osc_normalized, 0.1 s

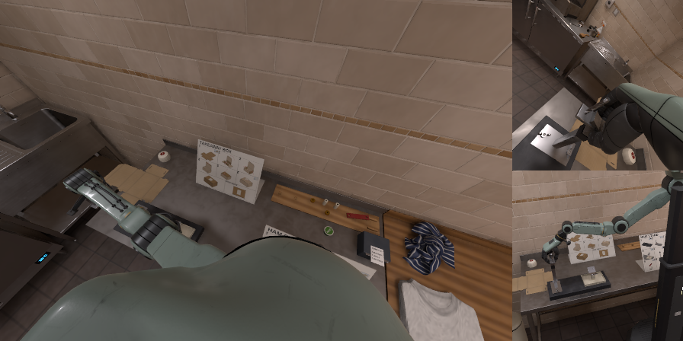R 156 807 268, 14 4 -99, -4 100 3, 20, tips 18 35 148, 31 74 150, 8 75 150, -13 51 67. Base. Head 24 53. Camera 98 32 964, 55 24 -80, 41 -91 0

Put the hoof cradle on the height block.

[0.001, -0.003, -0.013, 0.000, 0.000, 0.000, 0.91, 0.007, 0.000, 0.000, -0.006, -0.004, -0.002, 0.000, 0.000, 0.000, 0.000, 0.000, 0.000, 0.000, 0.000, 0.000, 0.000, 0.000]
